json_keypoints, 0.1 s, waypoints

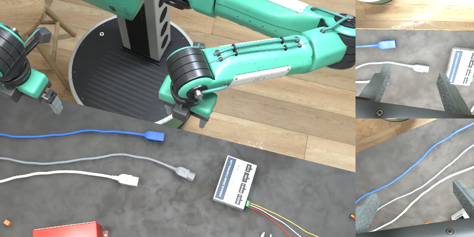R 492 85 230, 0 0 -100, 0 100 0, 110. L 379 408 211, 1 0 -100, -2 100 0, 69. Camera 700 534 1086, -33 -15 -93, -43 90 0
{"right": {"points": [492.7, 85.7, 350.4, 492.4, 20.5, 230.5, 492.4, 150.5, 230.3]}, "left": {"points": [378.1, 407.3, 330.5, 377.8, 451.8, 210.6, 379.8, 363.3, 210.5]}}

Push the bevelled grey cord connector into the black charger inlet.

{"right": {"points": [493.2, 66.5, 350.5, 493.0, 1.4, 230.6, 493.0, 131.4, 230.5]}, "left": {"points": [381.3, 403.2, 320.3, 380.7, 437.2, 201.3, 388.3, 377.2, 199.5]}}
